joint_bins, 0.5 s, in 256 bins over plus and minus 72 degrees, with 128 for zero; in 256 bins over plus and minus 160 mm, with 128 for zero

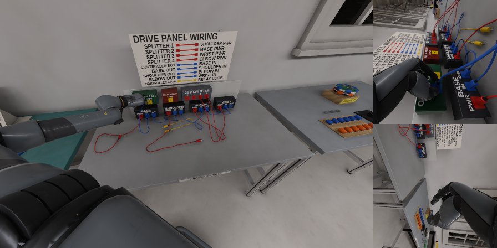R joints -31 74 28 137 45 -37 -16, 522 -394 283, 66 -40 -63, 64 75 19, 17, tips 16 23 123, 26 69 125, 6 44 75, -13 40 67. L joints -39 85 13 102 47 2 -14, 533 597 159, 61 45 -65, -73 64 -25, 0, tips 12 -36 123, 25 -59 124, 6 -45 63, -14 -43 56. Torso joints 688. Base. Head 30 44. Camera 120 40 597, 62 36 -69, 50 -86 0

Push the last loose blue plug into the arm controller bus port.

127 127 129 128 128 128 128 44 128 128 128 128 128 128 128 128 128 128 128 128 114 126 143 135 125 125 130 25 127 144 131 129 114 132 128 128 130 128 128 129 128 128 128 128 128 128
